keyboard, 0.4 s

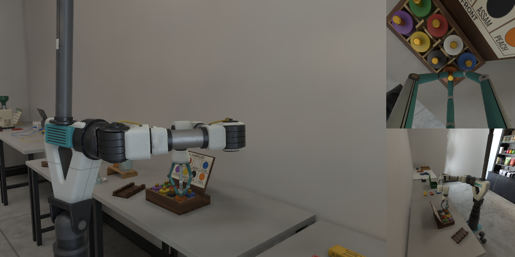R -51 527 1427, 0 100 0, 90 0 -44, 13, tips 0 -13 199, 11 7 199, -12 6 199. Base. Camera 610, 0 16 99, 100 -1 0

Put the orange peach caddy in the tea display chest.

> z10 thumb 0 -6 0 index 6 4 0 middle -5 4 0
